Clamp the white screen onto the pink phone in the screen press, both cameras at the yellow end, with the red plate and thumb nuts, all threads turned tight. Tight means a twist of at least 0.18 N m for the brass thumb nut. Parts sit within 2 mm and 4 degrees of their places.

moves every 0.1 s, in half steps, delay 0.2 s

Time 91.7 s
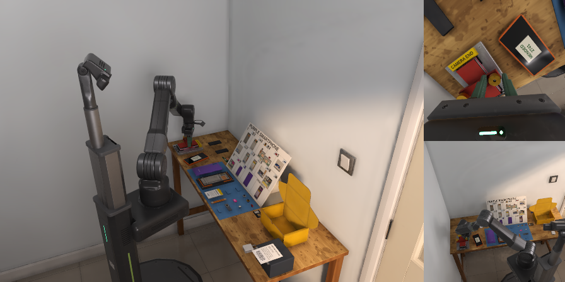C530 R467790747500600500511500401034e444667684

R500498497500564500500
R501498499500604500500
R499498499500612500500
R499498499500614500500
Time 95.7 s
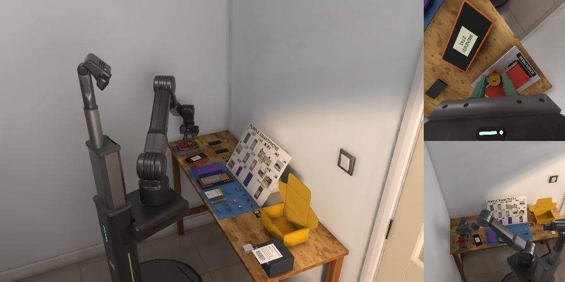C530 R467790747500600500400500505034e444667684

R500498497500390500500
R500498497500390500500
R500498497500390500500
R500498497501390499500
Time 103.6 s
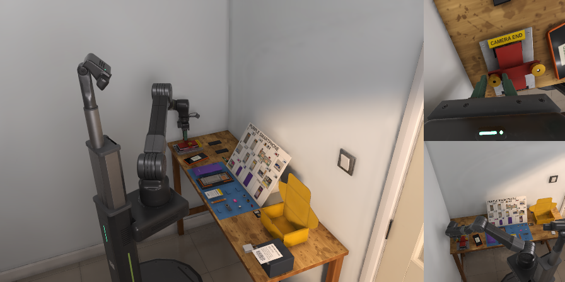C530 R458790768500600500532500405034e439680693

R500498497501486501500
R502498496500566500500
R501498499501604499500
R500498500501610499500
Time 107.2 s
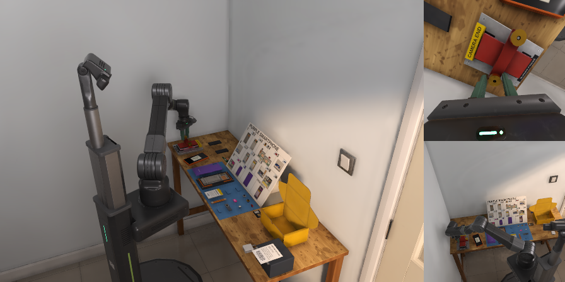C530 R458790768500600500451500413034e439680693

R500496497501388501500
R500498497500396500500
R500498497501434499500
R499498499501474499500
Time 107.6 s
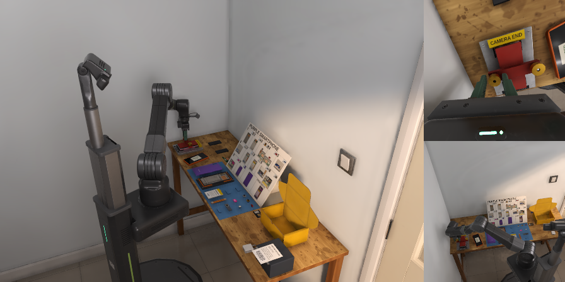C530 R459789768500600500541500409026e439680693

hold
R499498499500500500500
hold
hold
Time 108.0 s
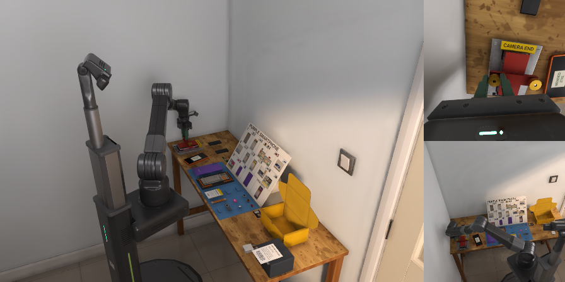C530 R459789768500600500558500419025e439680693

R500498497500548500500
R500498497500594500500
R500498497500612500500
R499498499500612500500
R499498499500612500500
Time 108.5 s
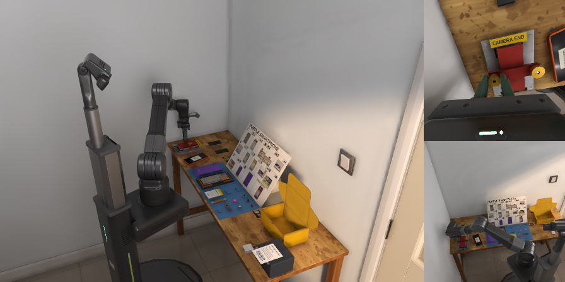C530 R459790768500600500508500400025e439680693

R499498499500614500500
R499498499500614500500
R499498499500612500500
R500498500500612500500
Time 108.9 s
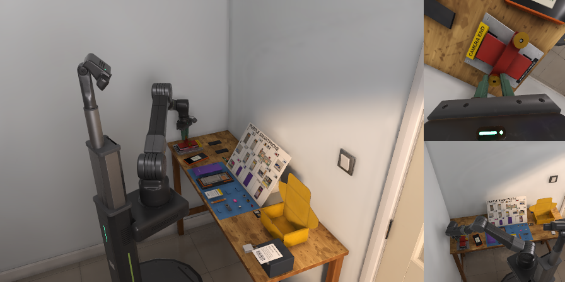C530 R459790768500600500439500421025e439680693

R500498500500614500500
R500498500501614499500
R500498500503614500500
R500498500503612500500
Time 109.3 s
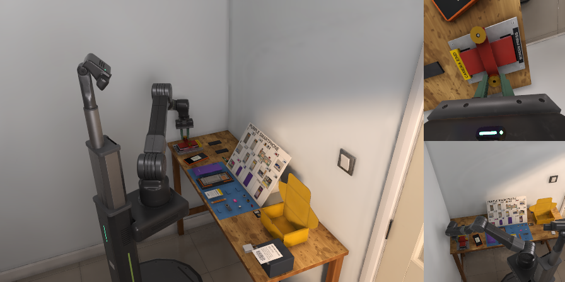C530 R458790768500600499400500492025e439680693

R500498500500612500500
R500498500500614500500
R500498500501614499510
R500498500501612499508
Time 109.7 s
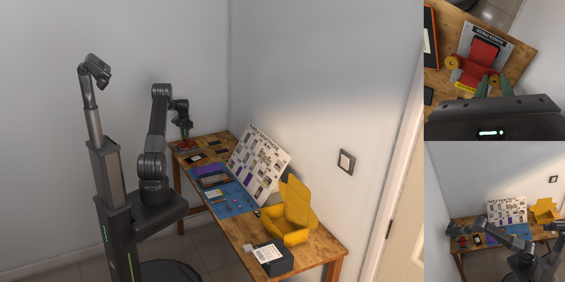C530 R458790768500600499427501568025e439680693

R501498499501598499500
R501498499501522501500
R500498497500436500500
R500496497500394500500
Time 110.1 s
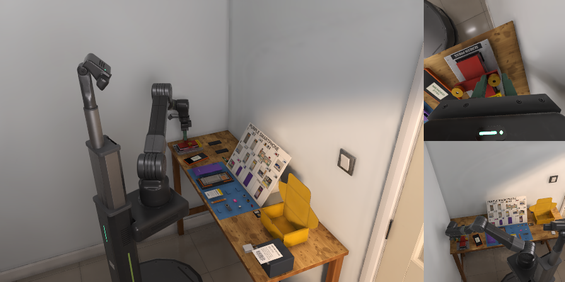C530 R458790768500600500490500600033e439680693

R499496499500388500500
R500498497500388500500
R500498497500386500500
R500498497500386500500
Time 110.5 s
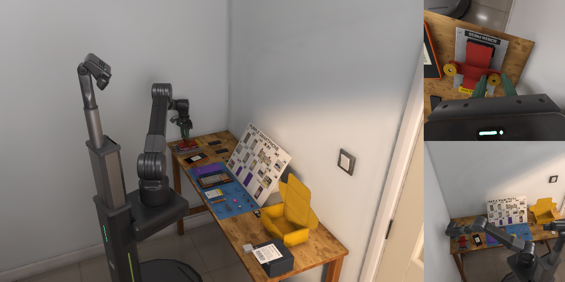C530 R458790768500600500425500566033e439680693

R500498497500388500500
R500498497500388500500
R500498497500386500500
R500498497500386500500
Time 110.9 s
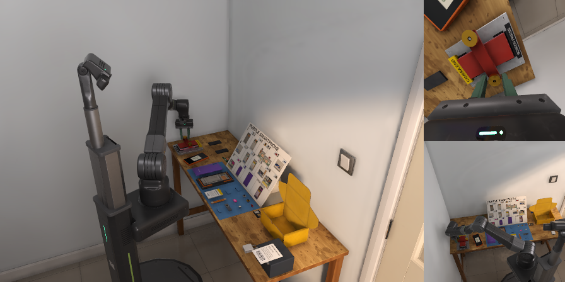C530 R459790768500600500401500489033e439680693

R499498499500388500500
R499496499500388500500
R500498497500386500500
R500498497500386500500
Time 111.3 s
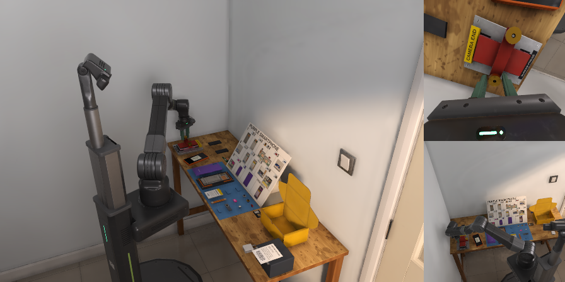C530 R458790768500600500450500413033e439680693

R500498497500388500486
R500498497501388501500
R500498497501402501500
R500498497500480500500
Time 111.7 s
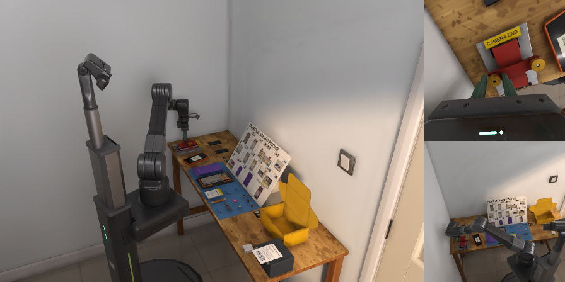C530 R458790768500600500521500402033e439680693

R499496499500564500500
R499496499500604500500
R499496499500612500500
R499496499500614500500
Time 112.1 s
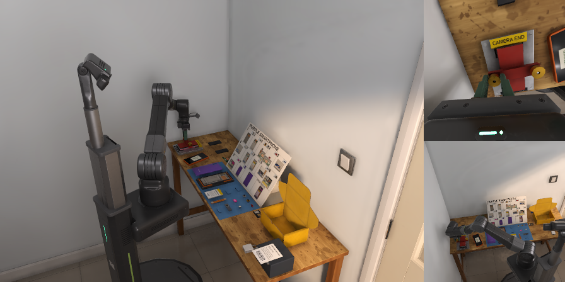C530 R459790768500600500518500402025e439680693

R499496499500614500500
R499496499500612500500
R499496499500612500500
R500496500500614500500
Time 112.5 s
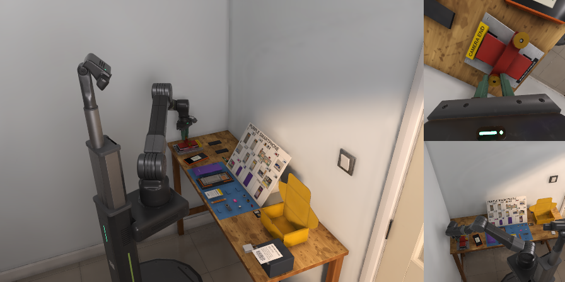C530 R459790768500600500439500421025e439680693

R500496500500614500500
R500496500500612500500
R500496500501612499500
R500496500501614499500
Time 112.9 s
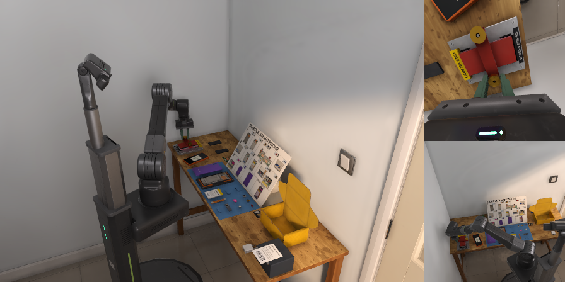C530 R458790768500600499400500492025e439680693

R500496500501614499500
R500496500500614500500
R500496500500612500510
R501496499501612499508
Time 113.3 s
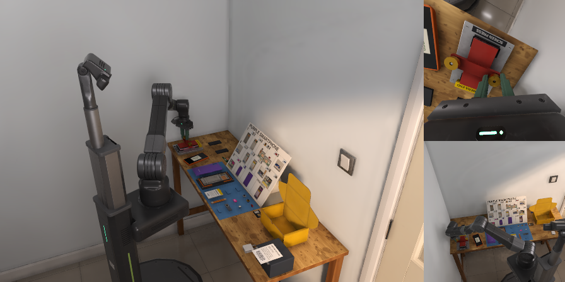C530 R458790768500600500435500576025e439680693

R501496499501598499500
R501496499500522500500
R500498497500436500500
R500498497500394500500
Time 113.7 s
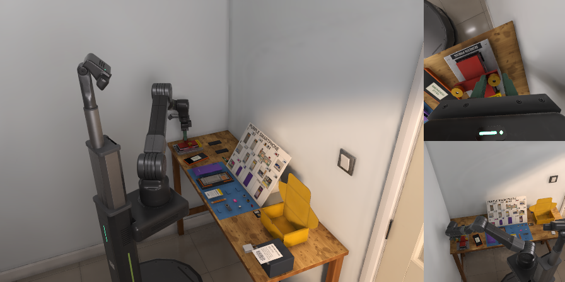C530 R458790768500600500490500599035e439680693

R499498499500388500500
R499498499500388500500
R500498497500386500500
R500496497500386500500
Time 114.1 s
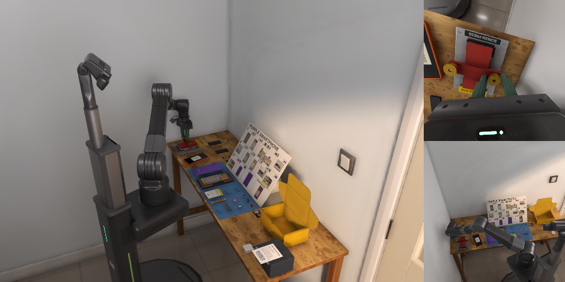C530 R458790768500600500425500566033e439680693

R500498497500388500500
R500498497500388500500
R500498497500386500500
R500498497500386500500
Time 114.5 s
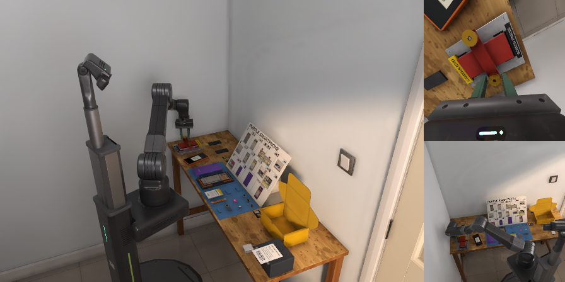C530 R458790768500600500401500489033e439680693

R500498497500388500500
R500498497500388500500
R500498497500386500500
R499498499500386500500
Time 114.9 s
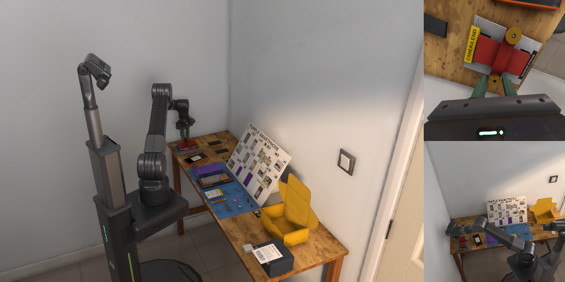C530 R459790768500600500450500413033e439680693

R499498499500388500486
R500496497500388500500
R500496497500394500500
R500498497501434501500
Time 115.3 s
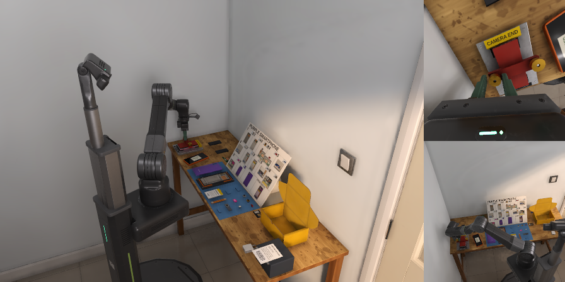C530 R458790768500600500531499405033e439680693

R500498497501476501500
hold
hold
R499498499500500500500
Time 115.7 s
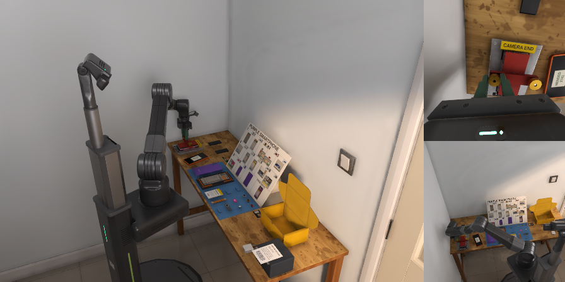C530 R459790768500600500558500419025e439680693

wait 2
R499498499500546500500
R500498497500594500500
R499498499500612500500
R499498499500612500500
R499498499500612500500
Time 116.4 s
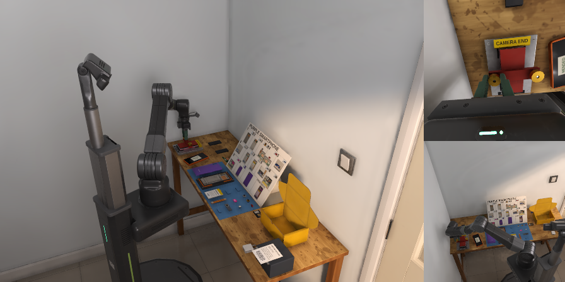C530 R459790768500600500528500404025e439680693

R499498499500614500500
R499498499500614500500
R499498499500614500500
R500498500500614500500
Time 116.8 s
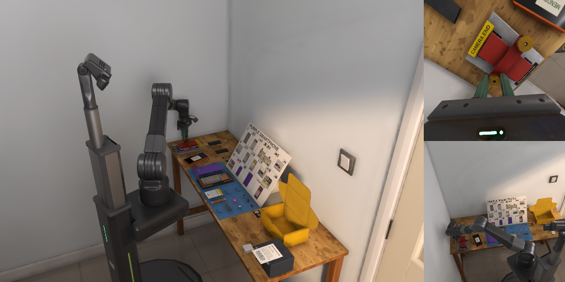C530 R459790768500600500439500421025e439680693

R500498500500612500500
R500498500500612500500
R500498500501614499500
R500498500501614499500
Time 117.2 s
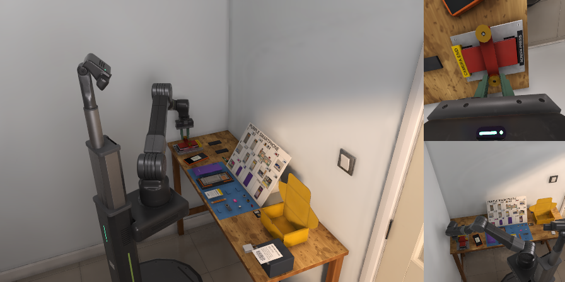C530 R458790768500600500402500481025e439680693

R500498500501612499500
R500498500501612499500
R500498500501614499510
R500498500501614499508
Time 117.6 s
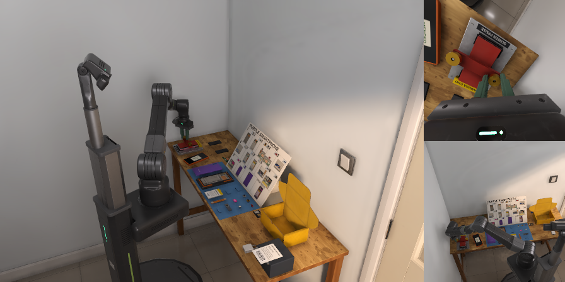C530 R458790768500600500420500560025e439680693

R501498499500598500500
R501498499500520500500
R501498499501436499500
R500498497501396499500
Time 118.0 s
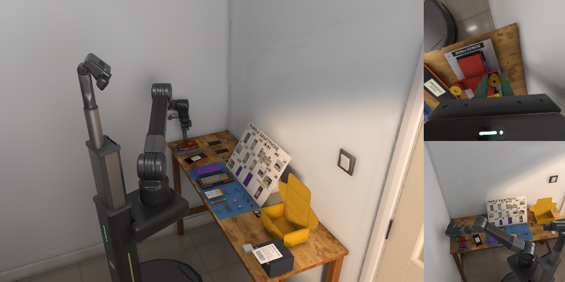C530 R458790768500600499490501600034e439680693

R500496497500388500500
R500496497500386500500
R500498497500386500500
R499498499500386500500
